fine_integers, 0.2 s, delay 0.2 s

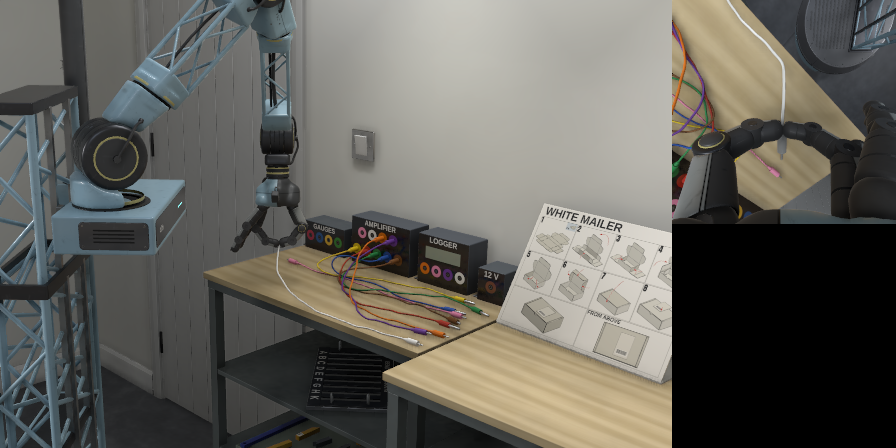R 383 380 105, 1 -13 -99, -100 5 -2, 0, tips 0 -13 158, 30 108 169, 0 8 160, -30 108 169. Base. Camera 547 -1797 757, -1 97 -26, 100 1 1
38267,37999,10518,21039,-22205,1592,0,0,-1307,15761,3034,10803,16936,0,793,16000,-3034,10846,16930,0,0,0

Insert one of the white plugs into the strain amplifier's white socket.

47092,41296,11907,15562,-26931,1808,0,0,-379,15274,3034,10602,17036,0,-694,15115,-3034,10610,17051,9,0,-1
